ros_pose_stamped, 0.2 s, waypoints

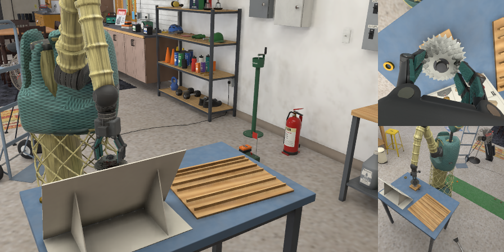R 339 -560 144, 0 0 -100, 99 -10 0, 77. Base. Camera 772 -1744 716, -11 93 -35, 99 12 1
pose: {position: {x: 0.3390, y: -0.5605, z: 0.1441}, orientation: {x: 0.742, y: 0.671, z: -0.002, w: 0.001}}
gripper: {position: 0.0772}
base: {forward: 0.0000, left: 0.0000, turn_left: 0.000}

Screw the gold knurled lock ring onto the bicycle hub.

pose: {position: {x: 0.3392, y: -0.5611, z: 0.1486}, orientation: {x: 0.742, y: 0.671, z: -0.002, w: 0.000}}
base: {forward: 0.0001, left: 0.0001, turn_left: 0.000}
